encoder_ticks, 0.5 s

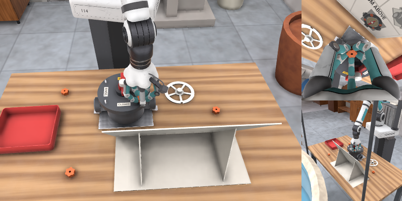R joints -30 27 118 0 34 123, 458 229 126, 0 0 -100, -5 -100 0, 21, tips 0 -18 146, 18 -7 146, 11 15 146, -12 15 146, -18 -5 146. Torso joints 726. Camera 969 345 724, -64 -11 -76, -17 99 1
1709,2357,3393,2048,2440,3444,21,0,-18,146,18,-7,146,11,15,146,-12,15,146,-18,-5,146,726

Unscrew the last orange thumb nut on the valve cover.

1707,2357,3392,2045,2442,2769,6,0,1,133,-9,3,127,-5,-8,127,7,-8,127,9,3,127,726
